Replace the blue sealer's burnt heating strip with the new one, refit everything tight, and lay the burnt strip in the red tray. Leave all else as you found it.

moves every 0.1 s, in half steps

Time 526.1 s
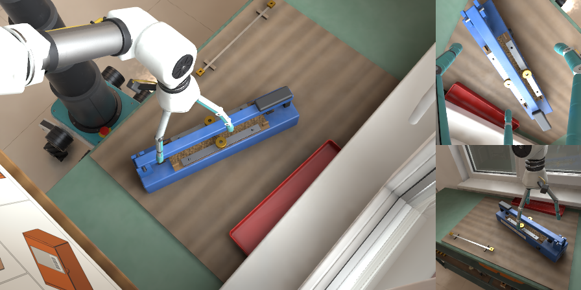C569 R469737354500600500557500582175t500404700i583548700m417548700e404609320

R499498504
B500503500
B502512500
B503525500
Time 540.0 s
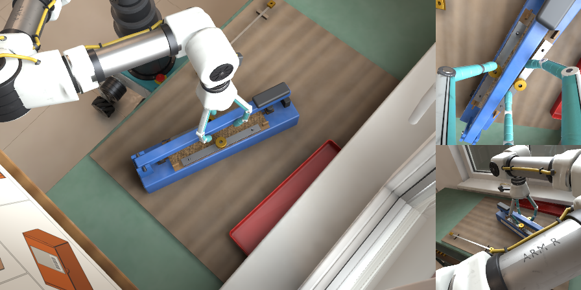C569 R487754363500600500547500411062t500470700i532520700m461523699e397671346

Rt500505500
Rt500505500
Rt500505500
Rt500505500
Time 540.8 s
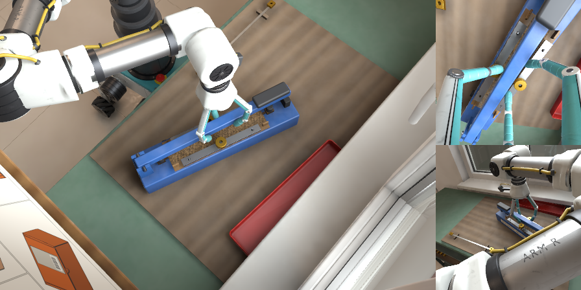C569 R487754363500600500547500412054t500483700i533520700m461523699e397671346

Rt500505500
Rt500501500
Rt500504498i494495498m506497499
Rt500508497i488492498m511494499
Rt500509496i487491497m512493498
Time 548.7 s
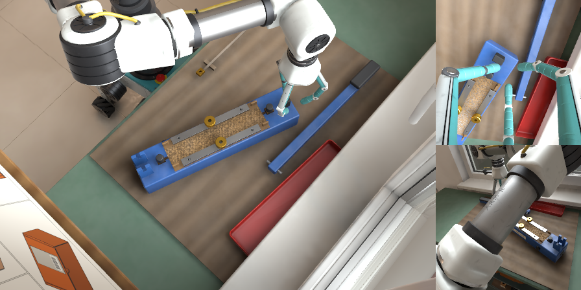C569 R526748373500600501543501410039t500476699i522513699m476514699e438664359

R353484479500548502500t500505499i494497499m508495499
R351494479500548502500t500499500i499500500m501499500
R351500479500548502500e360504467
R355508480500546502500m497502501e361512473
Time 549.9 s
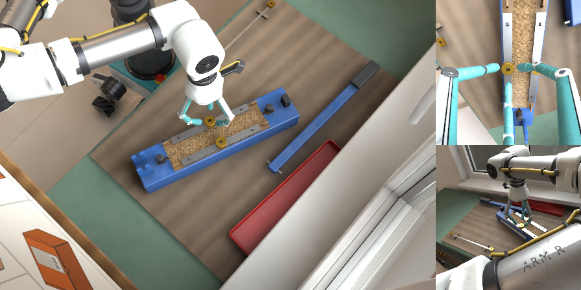C569 R481753366500600500493500400038t500475699i521513699m478513699e391668348

hold
R499498504
R499502504
R499508504
R499512504
R500512502
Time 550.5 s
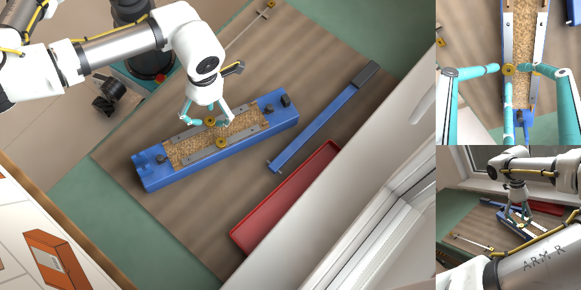C569 R480754366500600500493500400038t500475699i521513699m478513699e391669347

R500510502
R500510502
R499512504
R499512504
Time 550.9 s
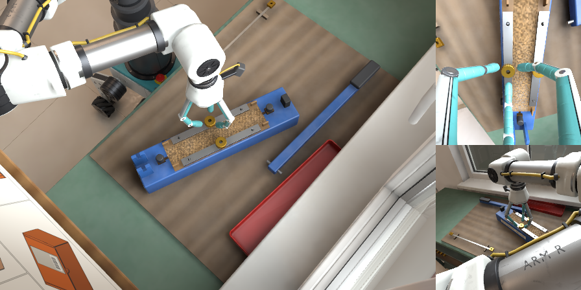C569 R481756366500600500493500400038t500475699i521513699m478513699e392670347

R499512504
R500510502
R500510502
R500512502
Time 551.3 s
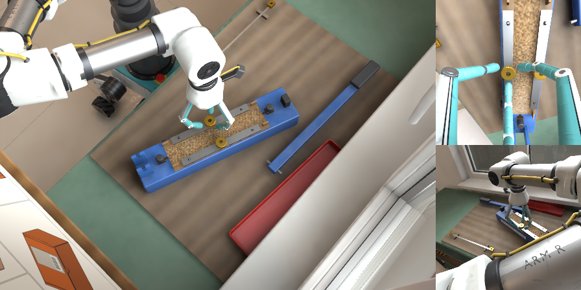C569 R480758366500600500493500400038t500475699i521513699m478513699e392671347

R499512504
R499512504
R499510504
R499510504e502500500
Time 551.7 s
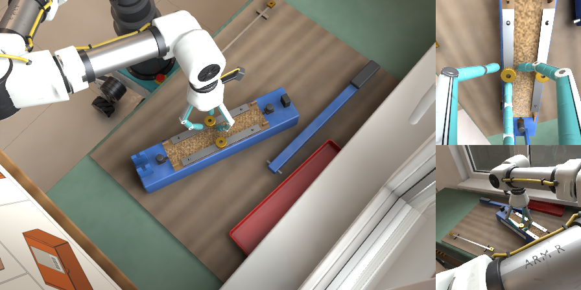C569 R480761366500600500493500400038t500475699i521513699m478513699e392671346

R500498502e500502500
Re496504499
hold
hold
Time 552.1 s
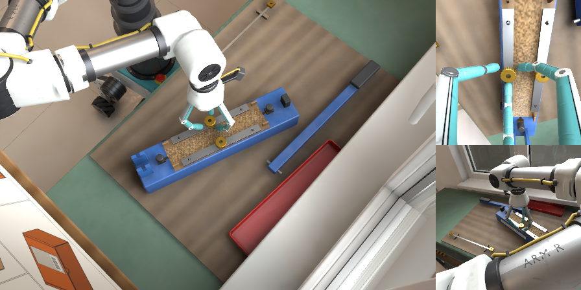C569 R480761366500600500493500400037t500475699i521513699m478512699e392671347

hold
Rm499500501
R499496504
R499494504
R499490504
hold
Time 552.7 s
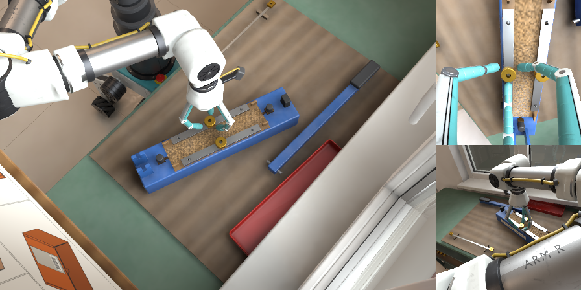C569 R480760366500600500493500400038t500475699i521513699m478513700e392671347

Rt500503500i498498500m504498500
Rt500505500i497498500m505497499
Ri497498500m506497499
Rt500505500i497498500m505497499
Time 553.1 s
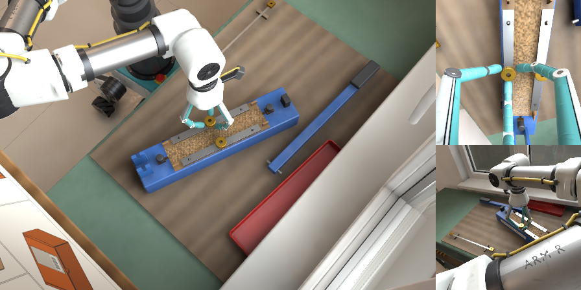C569 R480759366500600500493500400028t500480699i519511699m483510699e392671347

Rt500504500i497498500m504498500
Rt500504500i497498500m500501500
Rt500499500i497498500m499501500
Rt500501500i499500500m501499500
Rt500510497i489494496m513492496
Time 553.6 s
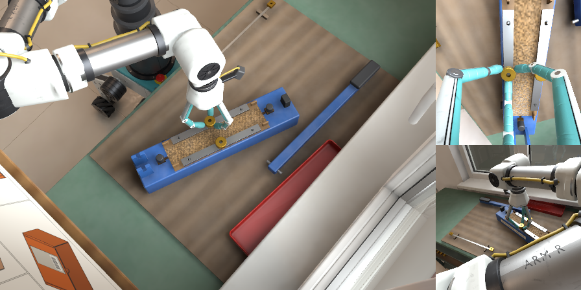C569 R480759366500600500493500400025t500482700i516510699m483510700e392671347

Rt500513496i486492495m516491495
Rt500513496i485491494m516491494
Rt500514495i482489493m519490493
Rt500516494i479487491m522488491
Rm522489491
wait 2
R500496502500452500500
